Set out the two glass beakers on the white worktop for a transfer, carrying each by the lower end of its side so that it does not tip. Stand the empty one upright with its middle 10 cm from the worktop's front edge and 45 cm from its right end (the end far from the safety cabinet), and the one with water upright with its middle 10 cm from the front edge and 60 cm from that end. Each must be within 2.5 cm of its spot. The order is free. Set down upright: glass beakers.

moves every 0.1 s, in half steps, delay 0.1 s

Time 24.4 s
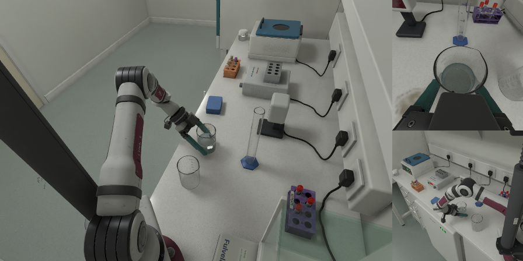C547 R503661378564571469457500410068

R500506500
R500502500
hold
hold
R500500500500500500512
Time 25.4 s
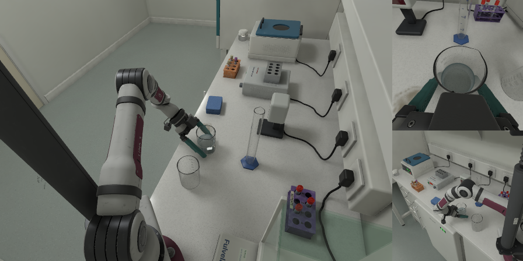C547 R502663378564570470458500409080

R474472512
R459456518
R448442524
R441434528
R441428528
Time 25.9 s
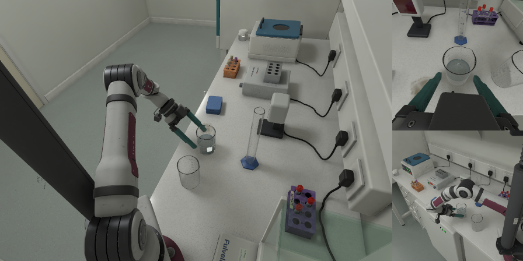C547 R492652383564571471458500409080

R451420524
R461416519
R471416511
R480432507
R489452506
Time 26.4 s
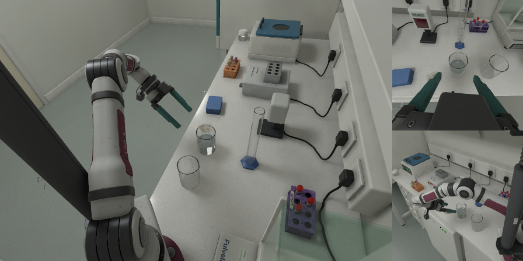C547 R481629388564571471458500409080

R495474504
R498490501
R500498500500500500500
hold
hold
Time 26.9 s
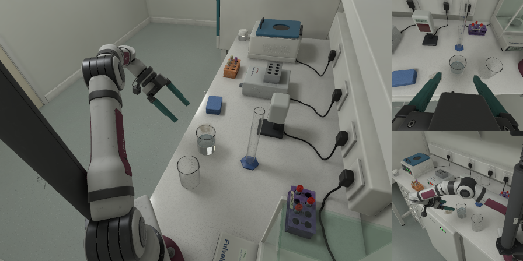C547 R480626389564571470458500409080

hold
hold
hold
hold
hold
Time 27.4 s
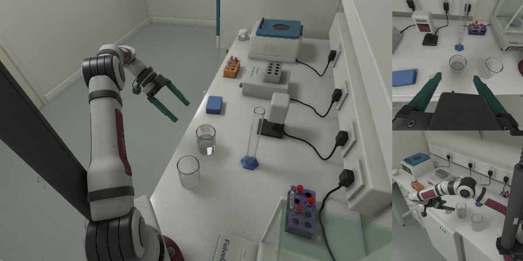C547 R480626389564571470458500409080

done
